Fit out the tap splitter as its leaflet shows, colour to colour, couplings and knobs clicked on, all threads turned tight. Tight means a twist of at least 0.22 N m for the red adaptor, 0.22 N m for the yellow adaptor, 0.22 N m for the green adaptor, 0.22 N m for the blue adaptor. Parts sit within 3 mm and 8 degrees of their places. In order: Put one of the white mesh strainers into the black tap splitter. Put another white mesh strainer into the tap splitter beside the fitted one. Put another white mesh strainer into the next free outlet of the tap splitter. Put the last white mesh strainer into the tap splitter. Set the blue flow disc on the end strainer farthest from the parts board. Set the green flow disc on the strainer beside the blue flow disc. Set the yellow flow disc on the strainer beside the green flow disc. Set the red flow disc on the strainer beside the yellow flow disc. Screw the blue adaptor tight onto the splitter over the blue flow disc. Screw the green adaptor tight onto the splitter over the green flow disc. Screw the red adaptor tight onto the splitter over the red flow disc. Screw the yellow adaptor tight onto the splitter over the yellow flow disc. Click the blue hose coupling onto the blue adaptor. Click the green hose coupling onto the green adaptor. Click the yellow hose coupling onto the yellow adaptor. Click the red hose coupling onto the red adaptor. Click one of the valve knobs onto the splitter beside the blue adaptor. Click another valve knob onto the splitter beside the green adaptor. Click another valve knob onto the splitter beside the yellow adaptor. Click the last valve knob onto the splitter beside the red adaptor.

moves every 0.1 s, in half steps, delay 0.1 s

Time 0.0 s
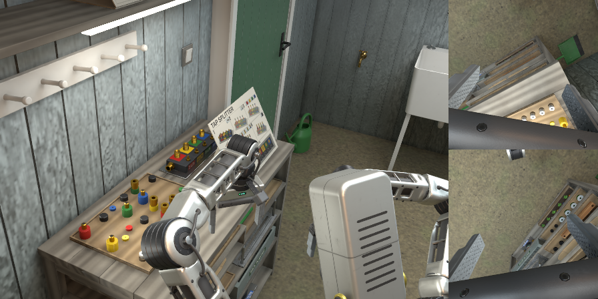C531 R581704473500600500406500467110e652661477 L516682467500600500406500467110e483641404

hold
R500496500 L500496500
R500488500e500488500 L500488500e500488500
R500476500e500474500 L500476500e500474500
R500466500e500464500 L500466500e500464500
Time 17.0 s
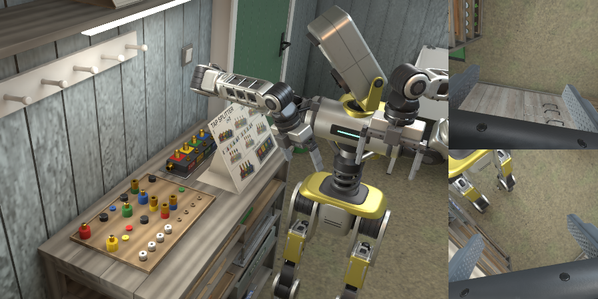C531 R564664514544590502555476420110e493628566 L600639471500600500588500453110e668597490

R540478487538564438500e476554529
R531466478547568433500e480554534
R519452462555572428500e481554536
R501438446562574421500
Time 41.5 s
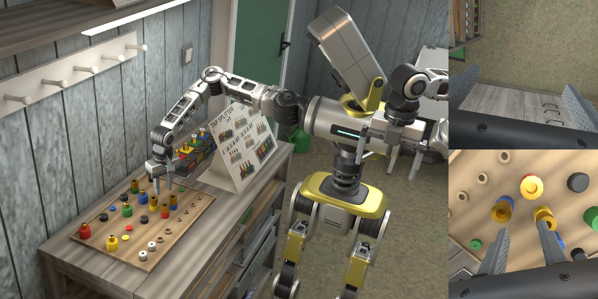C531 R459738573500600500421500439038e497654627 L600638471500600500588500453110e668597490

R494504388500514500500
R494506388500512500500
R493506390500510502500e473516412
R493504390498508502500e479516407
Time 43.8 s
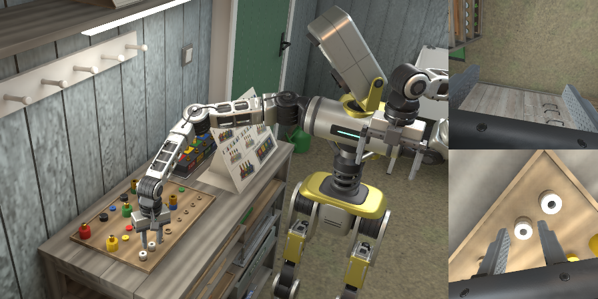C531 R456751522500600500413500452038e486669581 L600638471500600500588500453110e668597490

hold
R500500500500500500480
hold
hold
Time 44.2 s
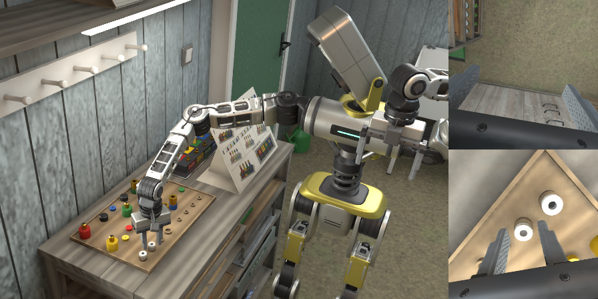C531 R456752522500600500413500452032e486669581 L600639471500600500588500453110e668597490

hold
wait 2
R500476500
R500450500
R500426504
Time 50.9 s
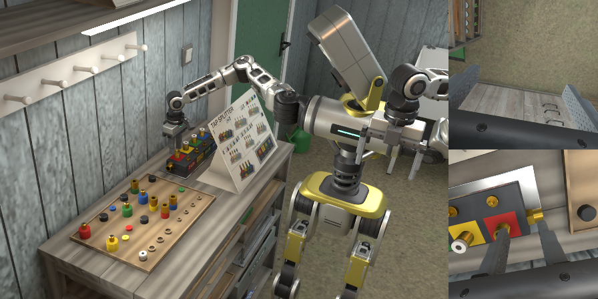C531 R463734637500600501454501411038e527650653 L600639471500600500588500453110e669596490

R485504395500504502500
R489504394500504500500
R491506394500504500500
R491506394500504500500
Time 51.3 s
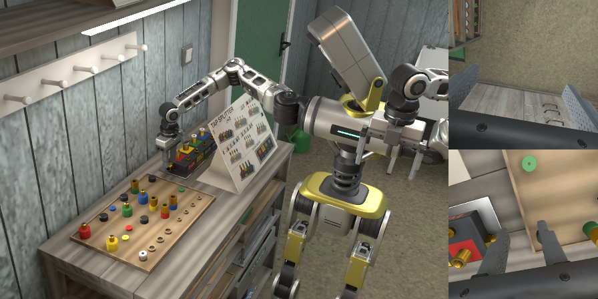C531 R460736613500600500452500413038e517651647 L600638471500600500588500453110e668597490

R491504394500504500500
R489504394498506500500
R489506394
R489506394500504500500
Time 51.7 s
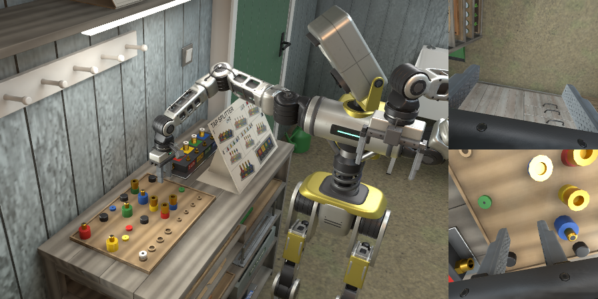C531 R458737590500600500448500414038e505653636 L600638471500600500588500453110e668597490

R491504394500504500500
R491504394500504502500
R491506394500504502500
R489506394500504500500
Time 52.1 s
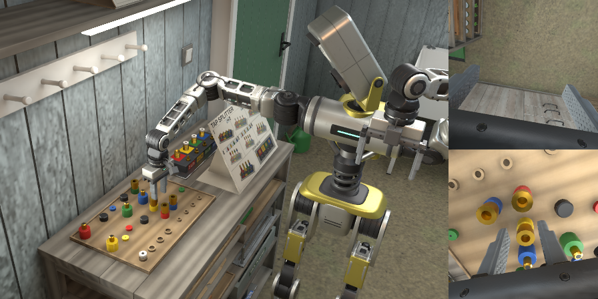C531 R456738566500600500446500416038e494656621 L600638471500600500588500453110e668597490

R489504394500504500500
R491504394498504500500e473510410
R491504394498504500500
R489504394
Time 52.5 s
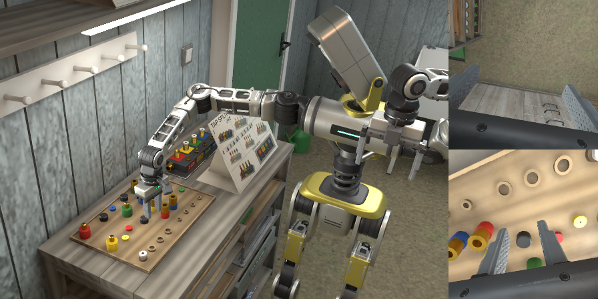C531 R454739546500600501443501418038e487660602 L600639471500600500588500453110e668597490

R491506394500502500500
R490506398500502502500
R492504416
R495502439
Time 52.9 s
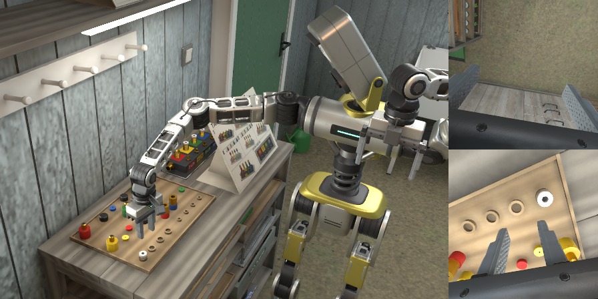C531 R452740520500600500442500419038e486664579 L600639471500600500588500453110e668597490

R498500468
hold
hold
hold
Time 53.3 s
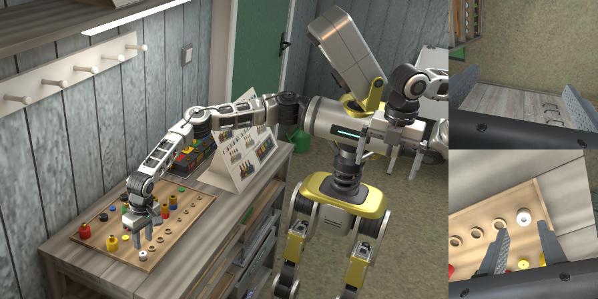C531 R451740511500600500441500419038e487665570 L600639471500600500588500453110e668597490

hold
R498530500
R496556500
R496554500e509520479
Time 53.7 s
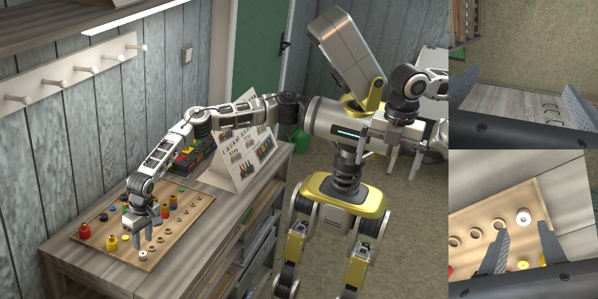C531 R451743511500600500442500419038e488666570 L600638471500600500588500453110e668597490

R498534500
R500518500
R502512500
hold
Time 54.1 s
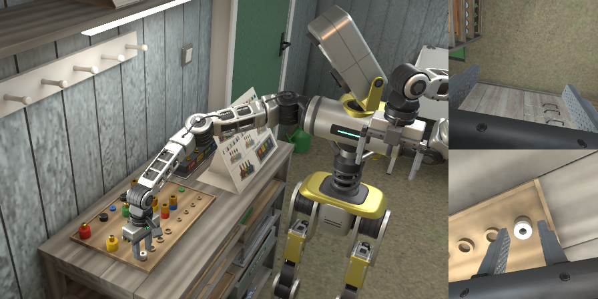C531 R451751511500600500442500419038e489670566 L600638471500600500588500453110e669597490

hold
R500498500500500500480
hold
hold
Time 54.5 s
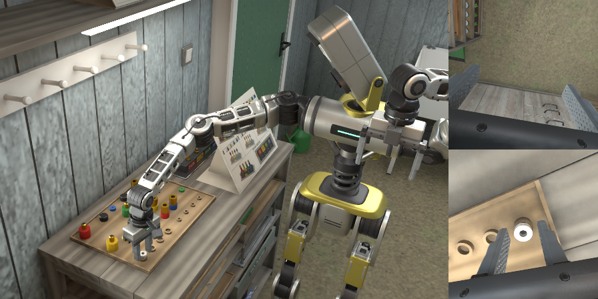C531 R451752511500600500442500419038e489670566 L600639471500600500588500453110e668597490

hold
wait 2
R500476500
R500448502
R499424506
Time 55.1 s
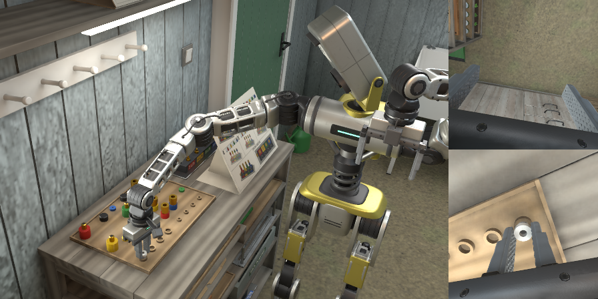C531 R451750511500600500442500419022e489669567 L600639471500600500588500453110e669597490

R500416514
R505438543
R509470574
R510490598500498498500
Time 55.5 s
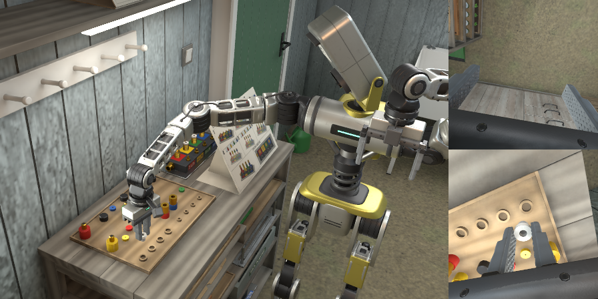C531 R451734516499600500442500419022e486662577 L600639471500600500588500453110e668597490

R511496608500496498500
R513498610
R511498608500496500500
R511500610500494500500
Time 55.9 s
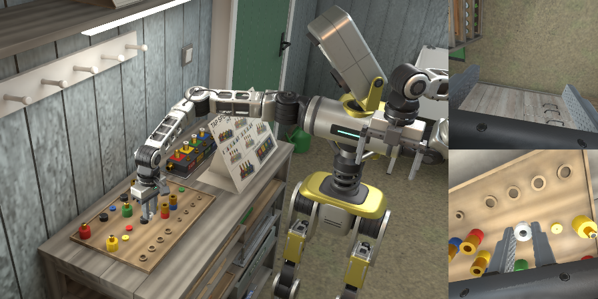C531 R453733538500600500443500418022e486659600 L600639471500600500588500453110e668597490

R513500610502494498500
R513498610502496498500
R511498610500496500500e544492582 Le498500500
R511498610500494500500e551496579
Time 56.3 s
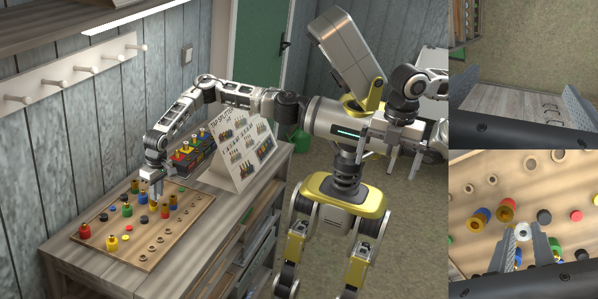C531 R456732560500600500446500416022e494656621 L600638471500600500588500453110e668597490

R513500608e554494571
R513500610502496498500e554492565
R511498610500494500500
R511498610500494500500
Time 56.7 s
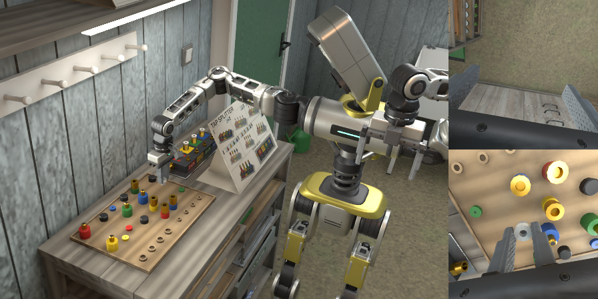C531 R458732587500600500449500414022e505655637 L600638471500600500588500453110e668597490

R511498610
R511498608500496500500e557492541
R511498610502494500500e558496537
R511498610e553498531
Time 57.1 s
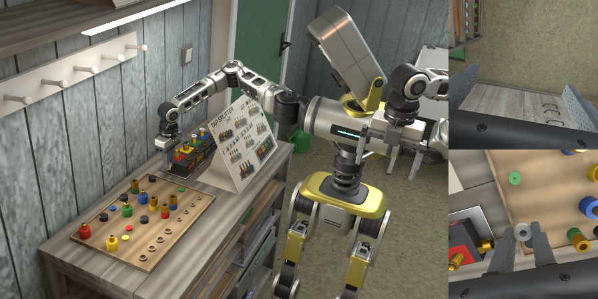C531 R461732611500600500453500412022e518653648 L600639471500600500588500453110e668597490

R511498610500496498500e543500524
R513498610e544502522
R511500606500498500500
R509500588
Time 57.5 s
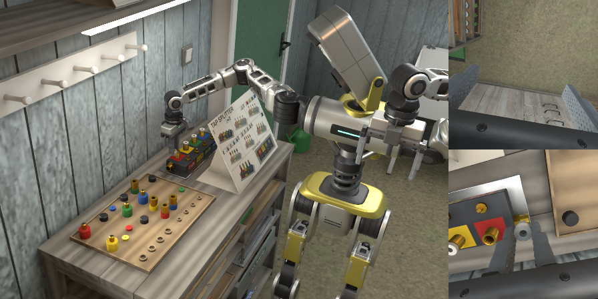C531 R463731636500600500455500410022e529653654 L600638471500600500588500453110e669596490

R506498563502498500500
R504498535
hold
hold
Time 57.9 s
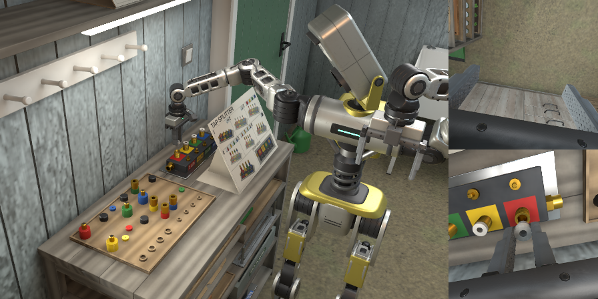C531 R465731650500600500456500410022e533653655 L600639471500600500588500453110e669596489

hold
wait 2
R498500498
hold
hold
